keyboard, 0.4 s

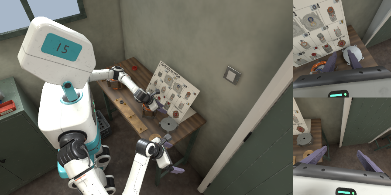R 145 869 390, 58 79 19, 32 0 -95, 128. L 116 955 775, 59 78 22, 35 0 -94, 46. Camera 1891, 0 73 68, 100 0 0

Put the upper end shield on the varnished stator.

L> d37 f58 s37 q12 l1 z40
